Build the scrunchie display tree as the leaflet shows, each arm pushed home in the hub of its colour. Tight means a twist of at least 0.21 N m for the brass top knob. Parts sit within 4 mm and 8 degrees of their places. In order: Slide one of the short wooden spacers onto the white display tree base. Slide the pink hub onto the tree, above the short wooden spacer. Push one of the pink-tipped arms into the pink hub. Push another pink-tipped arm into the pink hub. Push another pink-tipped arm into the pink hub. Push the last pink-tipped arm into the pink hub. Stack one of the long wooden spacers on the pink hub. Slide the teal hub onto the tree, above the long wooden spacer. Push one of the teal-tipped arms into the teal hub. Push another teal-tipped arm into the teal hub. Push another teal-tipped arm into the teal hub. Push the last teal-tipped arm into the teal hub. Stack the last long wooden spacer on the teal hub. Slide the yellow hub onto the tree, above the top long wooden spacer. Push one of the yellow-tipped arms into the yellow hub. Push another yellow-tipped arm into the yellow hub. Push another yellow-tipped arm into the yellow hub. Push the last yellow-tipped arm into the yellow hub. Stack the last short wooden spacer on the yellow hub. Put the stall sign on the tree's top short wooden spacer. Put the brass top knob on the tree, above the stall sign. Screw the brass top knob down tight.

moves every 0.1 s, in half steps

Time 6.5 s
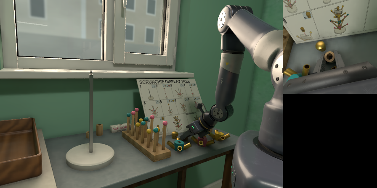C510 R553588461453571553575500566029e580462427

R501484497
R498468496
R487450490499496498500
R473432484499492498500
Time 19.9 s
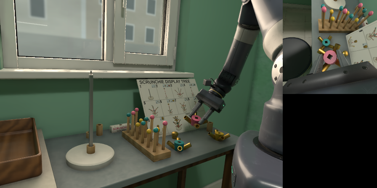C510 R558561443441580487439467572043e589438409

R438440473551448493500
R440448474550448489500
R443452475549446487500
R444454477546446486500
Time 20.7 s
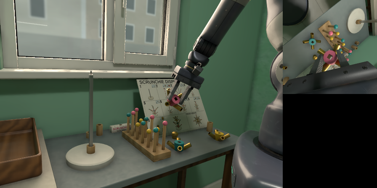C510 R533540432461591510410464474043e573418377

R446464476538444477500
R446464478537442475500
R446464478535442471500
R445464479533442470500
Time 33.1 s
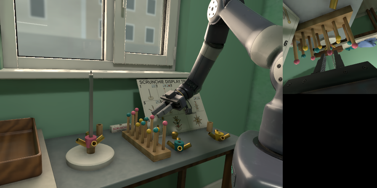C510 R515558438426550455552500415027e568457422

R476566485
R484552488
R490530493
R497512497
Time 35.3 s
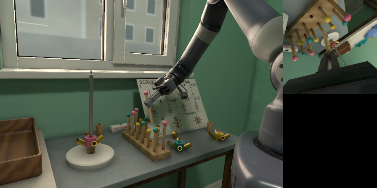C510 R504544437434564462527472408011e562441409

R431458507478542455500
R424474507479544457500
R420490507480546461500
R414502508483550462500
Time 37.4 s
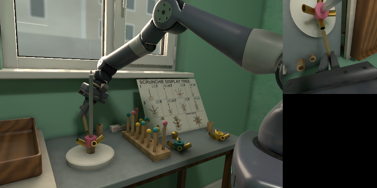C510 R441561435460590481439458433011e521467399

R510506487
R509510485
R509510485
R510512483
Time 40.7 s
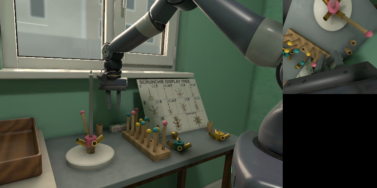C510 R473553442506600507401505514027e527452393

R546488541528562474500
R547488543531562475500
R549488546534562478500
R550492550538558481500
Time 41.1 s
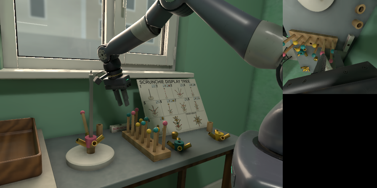C510 R482551450527595518417513554027e524456394

R550498548537552486500
R546506545534544487500
R534512533526530490500
R522516519517520495500
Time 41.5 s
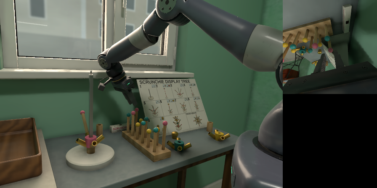C510 R492552461546584529444502583027e523462397

R512510508
R505502502502502499500
hold
hold
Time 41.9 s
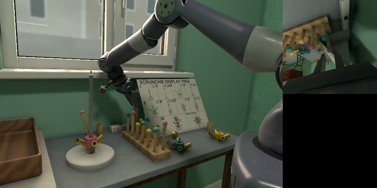C510 R493553462548582530448500586027e522464398

R504518500
R508538503
R513558505
R514566507
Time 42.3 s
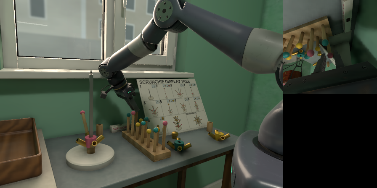C510 R495560463549582530448500585027e521467400

R513556505
R509538505
R505518502
hold
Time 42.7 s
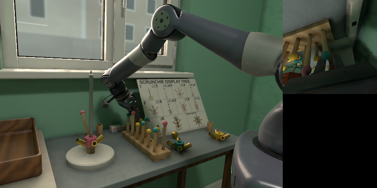C510 R496570464549582530448500585027e521473402

hold
hold
R502498499500500500473
hold
hold
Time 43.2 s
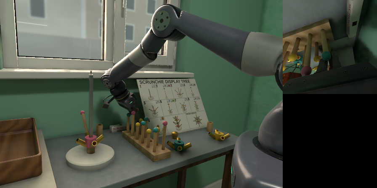C510 R497570464549582530448500585012e521473402

hold
hold
hold
R502492499
R502478499
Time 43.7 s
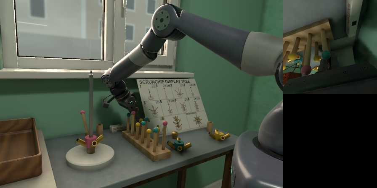C510 R497569464549582530448500585011e521472402

R502462499
R501448497
R504430494
R507408486
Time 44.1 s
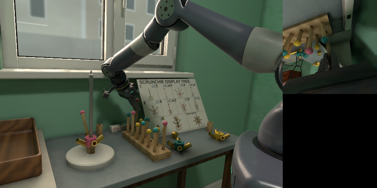C510 R497556463548582530448500585011e523465400

R509394476498502505500
R510390467492504512500
R510400449483508525500
R508424424475512537500
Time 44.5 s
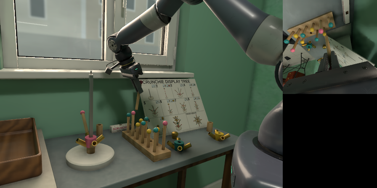C510 R499534454537590521451500587011e532447393

R499470409466514548500
R485534406461516550500
R471580414457518552500
R460598426457518552500
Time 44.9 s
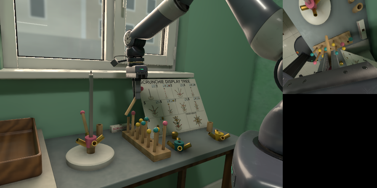C510 R496540437507600495459508591011e542436390

R455594439461516546500
R453582449470512535500
R459562461478508525500
R468542473485506515500
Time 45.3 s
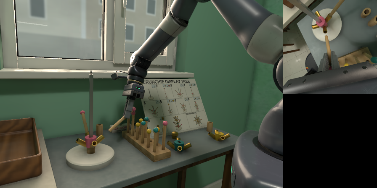C510 R485558425479593471464520591011e539444397

R481522487492504508500
hold
R499502498
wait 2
R498504496
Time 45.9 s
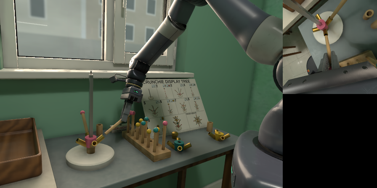C510 R483560424476592470465521591011e538446398

R493508494500498500500
R490510493
R490508493
R490508491
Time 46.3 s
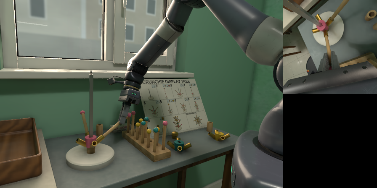C510 R481562423477592469464521591011e536448398

R487510490501502502500
R485512487501504502500
R485514485500504500500
R483514486
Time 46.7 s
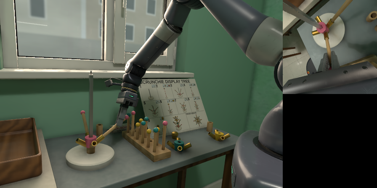C510 R479564421476592470465521592011e534449397

R484514488
R490510491
hold
R496504495
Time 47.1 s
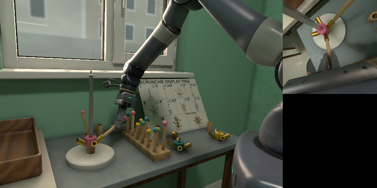C510 R478565420476592470466521592011e533450397

R502500499
R504498500
R504496500
hold
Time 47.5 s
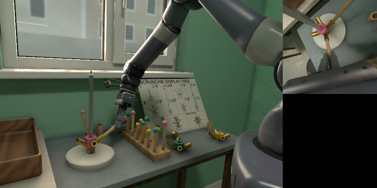C510 R478565420476592470466521592011e533449397

hold
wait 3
R504498500
hold
hold
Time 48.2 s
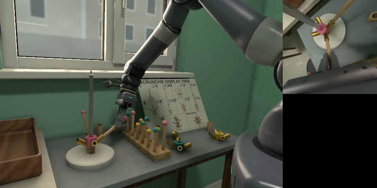C510 R478565420476592470466521592011e534449397

R504496500500500500516
hold
hold
hold
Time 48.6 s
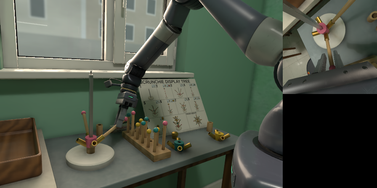C510 R479564421476592470466521592027e534449398

R500498500
R492482501
R484464503504498498500
R484448514517490490500
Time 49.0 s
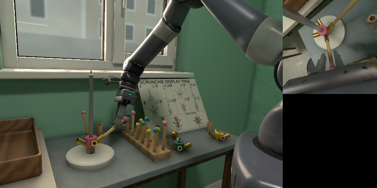C510 R477562421476592470466521592027e534448396

R492440527532482479500
R511450545545474467500
R529466560551468458500
R541480567551464453500
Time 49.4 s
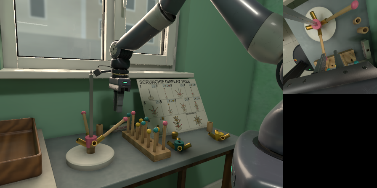C510 R478551430501600498451502587027e532444389

R547490567548466450500
R550498563544468450500
R547506556538472453500
R536514541526480464500
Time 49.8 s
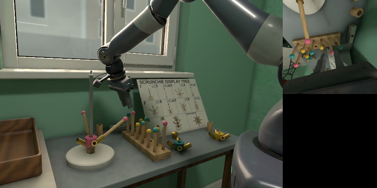C510 R487550444532589533432497573027e526448386

R525520526516488477500
R515514513508494488500
hold
hold
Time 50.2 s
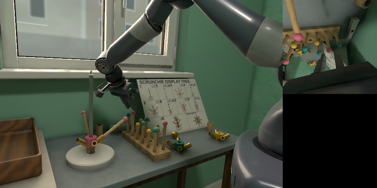C510 R490553447539582541427500569027e523452387

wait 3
R504500498
hold
R502500499
hold
hold
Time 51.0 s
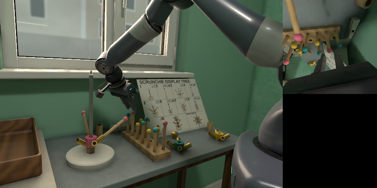C510 R491553447539582541428500569027e523452387

R505516502
R509538505
R511556510
R512566512
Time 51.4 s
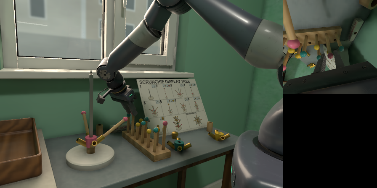C510 R492561448539582541428500569027e521456389

R510556509
R509538505
R505516502
hold
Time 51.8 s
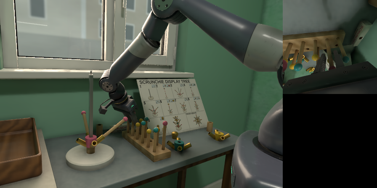C510 R493570450539582541428500569027e519461392

hold
hold
hold
R500498500
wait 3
R502498499500500500473
hold
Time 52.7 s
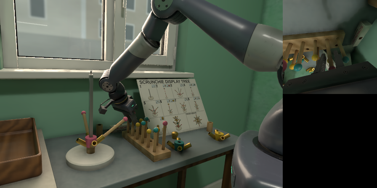C510 R493570450539582541428500569023e519461392

hold
hold
hold
hold
R502492499
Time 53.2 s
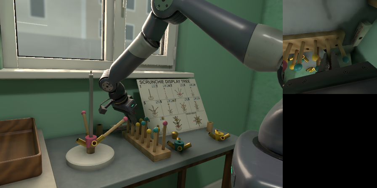C510 R493570450539582541428500569011e519461392

R502478499
R500460500
R497444499
R481430497
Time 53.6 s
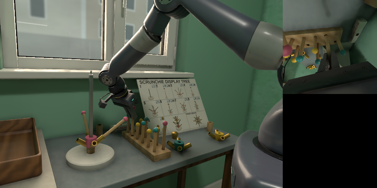C510 R493562450539582541427500569011e521457390

R457414493
R433412486500498500500
R414420479499494498500
R411440472494478492500
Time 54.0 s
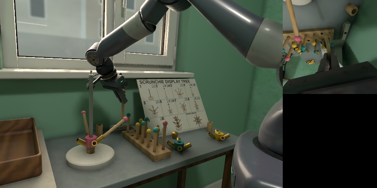C510 R482546448538582542427500568011e520454385

R414458468487454482500
R423470469484438474500
R434482470484434470500
R441488471484432470500
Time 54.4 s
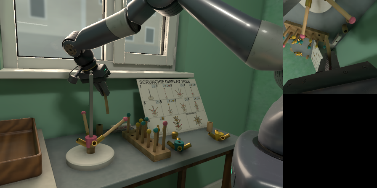C510 R462537440535580548407521532011e513459379

R445492470485432467500
R449494468487434466500
R452500466487436466500
R454502466488434464500
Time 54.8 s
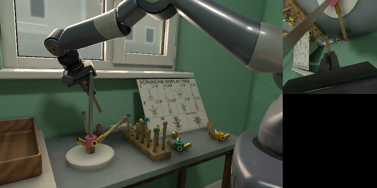C510 R450537433528578556413545482011e509463373

R455504463489436461500
R455508459491438460500
R456512454493438459500
R456518445493440459500
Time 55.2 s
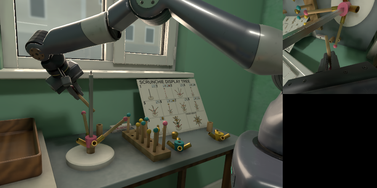C510 R441538425524574562442562448011e504468367

R452526432495442459500
R451540419497456469500
R457550408500480485500
R471558410
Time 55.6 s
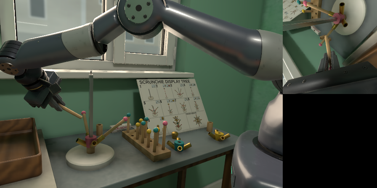C510 R429547407519571568482571432011e498479357

R487562421
R502554445
R513538470
R516520491
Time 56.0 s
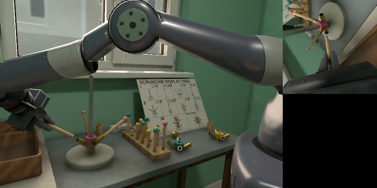C510 R429559394519570568482571432011e496486350

hold
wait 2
R503498501
hold
R503498503
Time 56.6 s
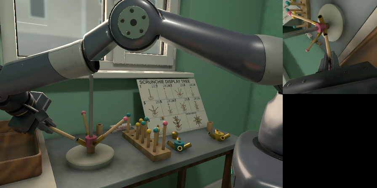C510 R429560394519571568482571432011e496485350

hold
hold
hold
R505500507498502501500
R509502511496502502500
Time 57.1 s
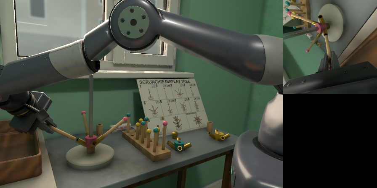C510 R430560395519571567481570431011e496485351

R513506510496502502500
R514506507
R514508507
R517510508
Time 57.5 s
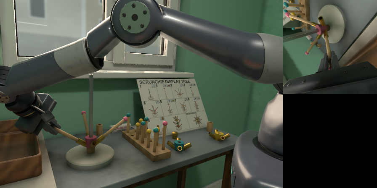C510 R432562396519572567480569431011e497483352

R519512509
R520512511
R520512511
R517510510
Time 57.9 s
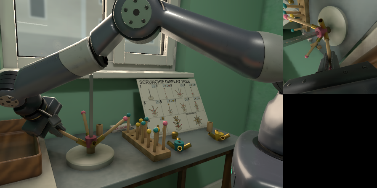C510 R435564398519572567480569430011e498480353

R514506507
hold
R506502504
R501498502
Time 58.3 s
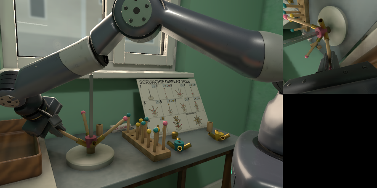C510 R435564398519572566480569430011e498479353

R500496500
R499496498
R499496498
hold
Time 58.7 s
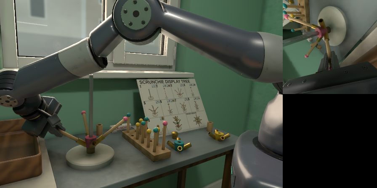C510 R435564398520572566480569431011e498481353

hold
R500496500500500500516
hold
hold
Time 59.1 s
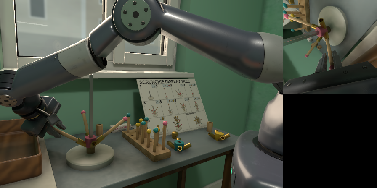C510 R435564398520572566481569431025e497481353

hold
hold
hold
R502492495
R499478483
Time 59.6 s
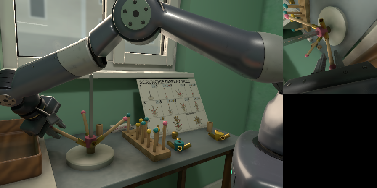C510 R435563397520572566481569431027e497481353

R501464467497498499500
R512452453491492495500
R536452453483486490500
R564460463475480487500
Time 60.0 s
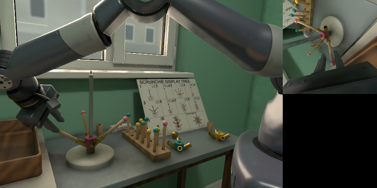C510 R439554388518577561490563423027e501470349

R584472478467474484500
R597476488461468482500
R603480496454460481500
R606484503451452482500
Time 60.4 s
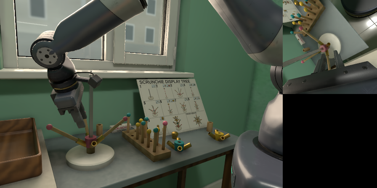C510 R460549385515590541520538409027e515446353

R605488510450450485500
R599490517451450489500
R587492523454452494500
R579492524457452497500
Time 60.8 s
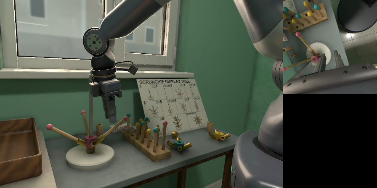C510 R480548389511599512554504416027e530433362

R575494526459454501500
R572496529460454504500
R569496533464454507500
R568496535463454510500
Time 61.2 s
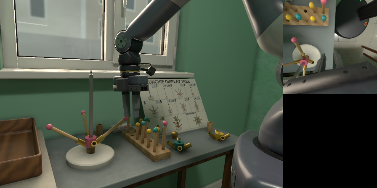C510 R493547395508599490577488437027e540428371

R569498542462454513500
R572498549462454517500
R575502556461452521500
R579506565462452523500
